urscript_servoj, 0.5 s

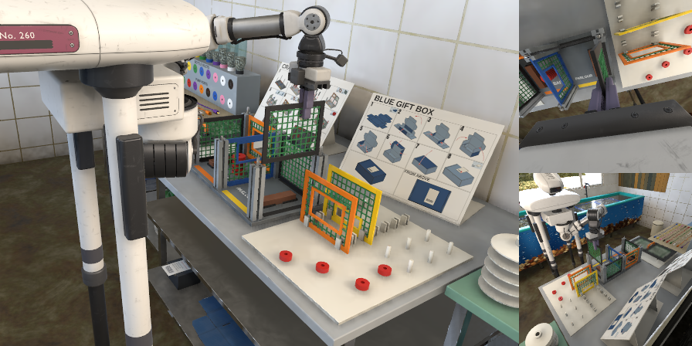R joints -69 115 67 110 58 100 -47, 635 41 1088, 0 0 -100, -4 -100 0, 4. Torso joints 583. Base. Camera -85 -803 1405, 53 75 -41, 83 -55 6
servoj([-1.2084, 2.0068, 1.1721, 1.9279, 1.0126, 1.7513, -0.8242])
rq_move(246)
set_torso([0.583])
set_base([0.000, 0.000, 0.0000])

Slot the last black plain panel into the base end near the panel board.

servoj([-1.2097, 1.9965, 1.1856, 1.9440, 1.0245, 1.7378, -0.8281])
rq_move(255)
